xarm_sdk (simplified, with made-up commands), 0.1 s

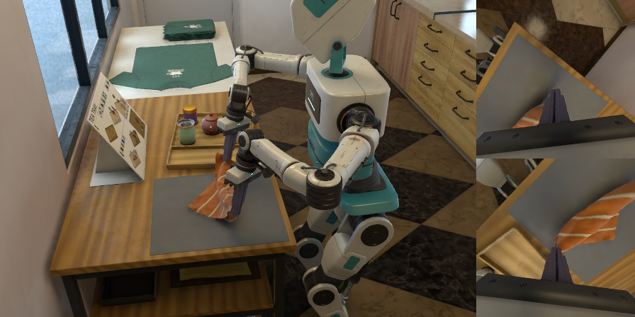R 433 -89 911, 21 1 -98, 74 66 16, 2. L 430 232 913, 21 0 -98, 67 72 15, 2. Base. Camera 504 1440 1872, -6 -84 -53, -100 9 -3
right.set_servo_cartesian([433.2, -89.5, 911.1, 170.7, 7.4, 130.5])
right.set_gripper_position(16)
left.set_servo_cartesian([429.6, 232.3, 913.3, 171.3, 8.7, 135.7])
left.set_gripper_position(14)
base.move(0.0, 0.0, 0.0)

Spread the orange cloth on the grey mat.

right.set_servo_cartesian([409.8, -88.9, 877.4, 172.1, 6.2, 130.6])
right.set_gripper_position(21)
left.set_servo_cartesian([406.3, 232.1, 878.6, 172.6, 7.5, 135.9])
left.set_gripper_position(20)
base.move(-0.2, -0.1, 0.0)
